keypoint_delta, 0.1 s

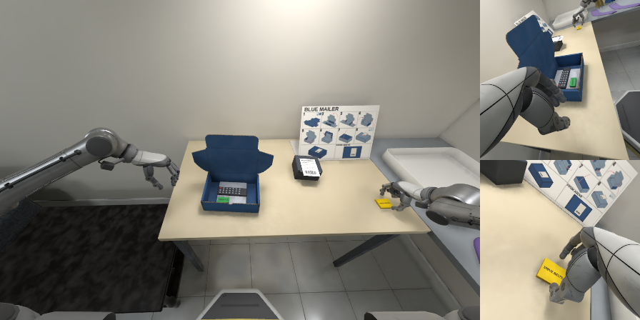R 660 635 377, -1 100 3, -3 -3 100, 34, tips 13 16 129, 17 86 132, 7 47 79, -11 44 70. L -275 487 360, 12 97 -23, -89 0 -46, 29, tips 15 -28 134, 25 -73 135, 7 -73 135, -11 -74 132. Base. Head 0 45. Camera 666, 0 71 71, 100 0 0

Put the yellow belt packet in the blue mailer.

R500508500500500505500501496t500502500i500499501m500500499r500500499 L500500500t500500500i500500500m500500500 B500500500
